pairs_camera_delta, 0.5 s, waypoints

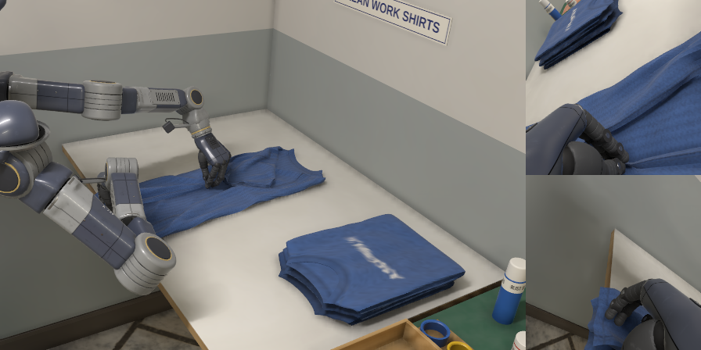R -402 80 1634, -14 76 63, -34 -64 69, 38, tips 15 20 124, 23 73 125, 7 73 125, -10 40 66, -21 39 60. L -148 23 1769, -11 86 50, -78 -39 50, 0, tips 14 -40 125, 24 -46 124, 6 -49 126, -10 -43 56, -22 -42 51. Base. Camera 1692, 7 -88 -47

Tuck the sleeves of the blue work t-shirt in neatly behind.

R: position x=+48 y=-40 z=-72 rotation rx=-8.7 ry=+10.2 rz=+2.5 grip=+1 thumb thumb_x=+0 thumb_y=+0 thumb_z=+0 index index_x=+0 index_y=+1 index_z=+0 middle middle_x=+0 middle_y=+0 middle_z=+0 ring ring_x=+0 ring_y=+0 ring_z=+0 little little_x=+0 little_y=-1 little_z=+0 | L: position x=+0 y=+0 z=+0 thumb thumb_x=+7 thumb_y=-41 thumb_z=-23 index index_x=-7 index_y=+17 index_z=-9 middle middle_x=-3 middle_y=+21 middle_z=-14 ring ring_x=+0 ring_y=+0 ring_z=+0 little little_x=+0 little_y=+0 little_z=+0
